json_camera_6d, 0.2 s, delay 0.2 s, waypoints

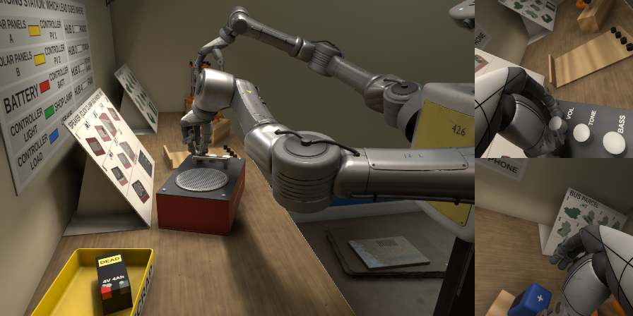R -109 -318 1298, -3 94 34, -95 -14 29, 70, tips 12 8 134, 25 94 136, 7 94 135, -11 94 132. L -106 -14 943, -2 92 40, 57 33 -75, 12, tips 16 -37 133, 26 -66 135, 6 -65 134, -11 -47 60. Base. Camera 1271, 2 -93 -36
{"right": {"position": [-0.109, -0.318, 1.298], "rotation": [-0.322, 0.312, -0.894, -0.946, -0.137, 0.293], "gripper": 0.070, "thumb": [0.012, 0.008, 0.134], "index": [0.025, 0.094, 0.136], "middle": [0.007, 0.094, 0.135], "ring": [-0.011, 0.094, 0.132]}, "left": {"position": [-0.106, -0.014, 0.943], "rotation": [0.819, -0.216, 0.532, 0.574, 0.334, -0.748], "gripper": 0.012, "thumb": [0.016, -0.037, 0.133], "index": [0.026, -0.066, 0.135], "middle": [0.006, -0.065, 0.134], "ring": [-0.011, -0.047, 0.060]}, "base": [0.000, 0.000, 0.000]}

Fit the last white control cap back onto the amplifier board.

{"right": {"position": [-0.108, -0.318, 1.298], "rotation": [-0.322, 0.312, -0.894, -0.946, -0.137, 0.293], "gripper": 0.070, "thumb": [0.012, 0.007, 0.134], "index": [0.025, 0.095, 0.135], "middle": [0.007, 0.094, 0.135], "ring": [-0.011, 0.094, 0.132]}, "left": {"position": [-0.106, -0.003, 0.947], "rotation": [0.818, -0.211, 0.535, 0.574, 0.327, -0.750], "gripper": 0.001, "thumb": [0.016, -0.063, 0.122], "index": [0.023, -0.051, 0.130], "middle": [0.006, -0.053, 0.129], "ring": [-0.011, -0.047, 0.060]}, "base": [0.000, 0.000, 0.000]}
